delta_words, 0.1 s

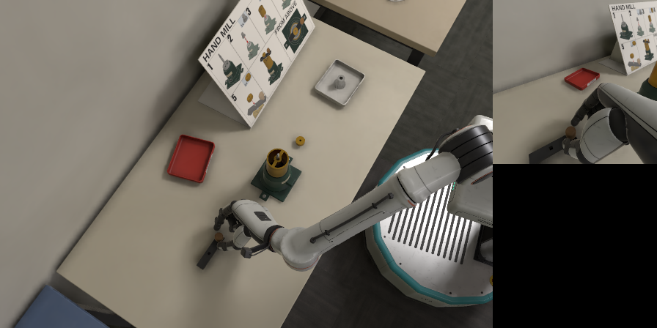R -112 1287 280, -59 78 -19, -23 7 97, 16, tips 22 40 177, 22 93 178, 9 61 98, -14 58 87, -31 56 80. Camera 2119, -3 94 35, 100 3 0

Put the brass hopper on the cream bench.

R up 13 away 1 open 14t499488500i499511500m500501502r500500503l500500502
